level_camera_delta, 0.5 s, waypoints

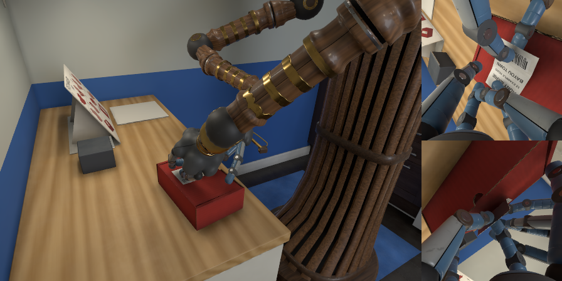R -9 419 673, -67 59 -45, -49 -81 -33, 0, tips 0 -8 178, 117 0 177, 0 9 179, -116 0 177. L -67 415 640, -35 71 61, 94 25 25, 0, tips 0 -27 160, 32 -5 189, -1 -35 190, -19 -6 186. Base. Camera 1382, 1 46 89, 100 -1 0

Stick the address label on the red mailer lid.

R495491497500500500526t500483500i519500489m500513500r482500490 L501503502500500500500t500500499i500500500m500502500r483506505 B500500500
